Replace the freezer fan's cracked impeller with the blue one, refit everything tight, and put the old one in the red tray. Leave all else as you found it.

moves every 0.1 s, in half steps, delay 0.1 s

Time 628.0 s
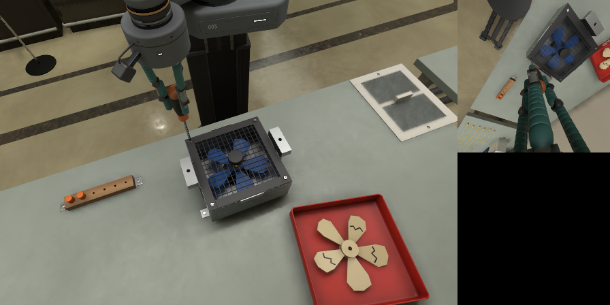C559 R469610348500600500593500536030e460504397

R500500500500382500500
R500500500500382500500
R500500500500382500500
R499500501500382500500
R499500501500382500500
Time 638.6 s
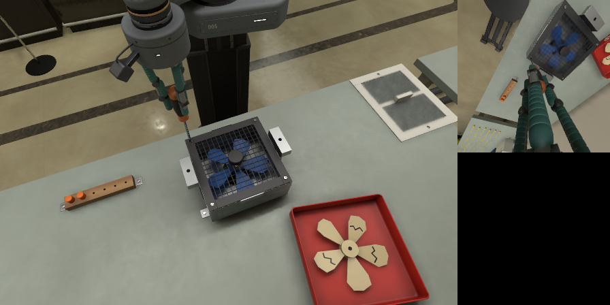C559 R469610348500600500599500512030e460504397

R500496500500452500500
R500498500500408500500
R499500501500386500500
R500500500500382500500
R500500500500382500500
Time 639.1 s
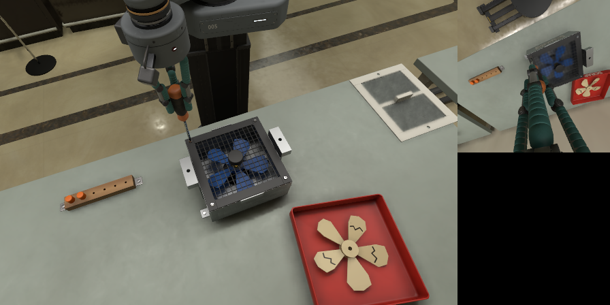C559 R468610348500600500562500579030e460504397

R500498500500382500500
R499498501500380500500
R499500501500382500500
R500500500500382500500
R500500500500382500500e493506504
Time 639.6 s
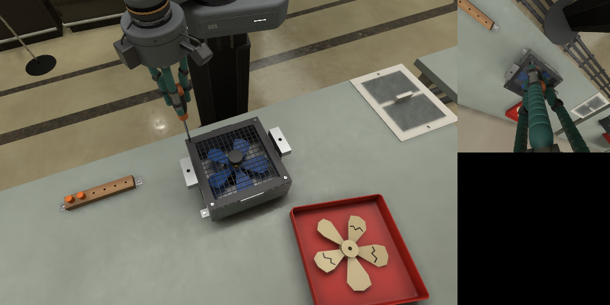C559 R468610348500600500458500591030e460504397

R500500500500382500500
R499500501499382499500
R500500500499382499500
R500500500500382500500
R500500500501380501500
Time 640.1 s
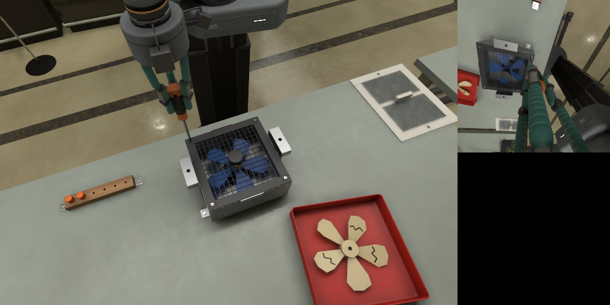C559 R468610348500600499400500505030e459505398

R500500500500380500500
R499500499500382500500
R499500499500382500500
R501500499500382500500
R501498499500382500500
